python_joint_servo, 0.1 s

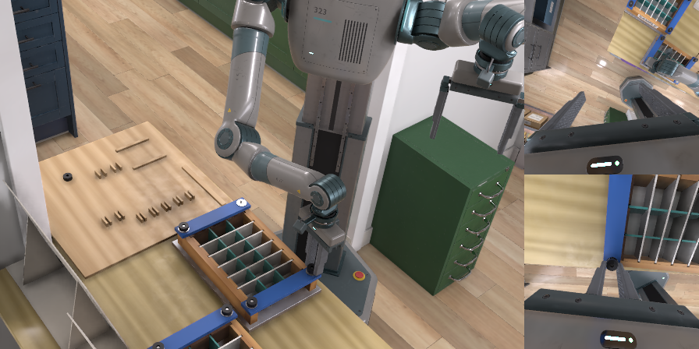R joints 45 -3 -58 79 36 -105 100, 568 92 953, 0 0 -100, -63 -78 0, 25. L joints 138 48 -120 92 -60 97 -142, 577 360 1453, 0 0 -100, 0 -100 0, 128. Torso joints 925. Base. Camera 1837 225 2320, -74 -17 -65, -28 96 7
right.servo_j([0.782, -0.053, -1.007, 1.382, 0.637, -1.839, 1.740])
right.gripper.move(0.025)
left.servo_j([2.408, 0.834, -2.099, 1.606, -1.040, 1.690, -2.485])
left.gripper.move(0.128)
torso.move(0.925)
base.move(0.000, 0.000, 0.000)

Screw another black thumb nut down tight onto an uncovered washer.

right.servo_j([0.822, -0.026, -1.074, 1.389, 0.709, -1.807, 1.462])
right.gripper.move(0.035)
left.servo_j([2.409, 0.834, -2.099, 1.607, -1.040, 1.689, -2.484])
